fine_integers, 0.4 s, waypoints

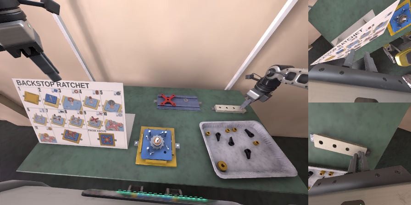R 507 -476 51, -1 0 -100, 49 -87 0, 9. L 345 304 331, 0 0 -100, -73 -68 0, 30. Base. Head 4 50. Camera 117 5 500, 64 4 -77, 7 -100 0
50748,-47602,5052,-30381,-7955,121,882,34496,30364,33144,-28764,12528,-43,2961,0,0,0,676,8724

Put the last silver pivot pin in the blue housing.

50690,-47503,7301,-30313,-8222,123,0,34512,30345,33150,-28765,12527,-43,2961,3,3,1,648,8722
